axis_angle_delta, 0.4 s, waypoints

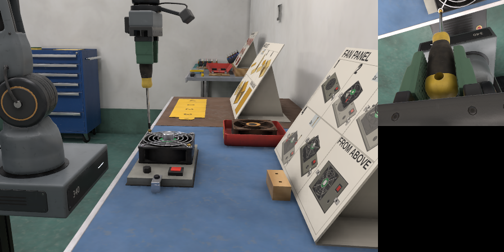R 334 55 238, 0 0 -100, -8 -100 0, 31. Base. Camera 503 -768 288, -8 97 -25, 100 9 1

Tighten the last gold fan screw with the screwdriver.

position: 0.0 0.1 0.1; rotation: -0.01 0.00 1.00 39.9; gripper: 2.2
base: 0.0 0.0 0.0
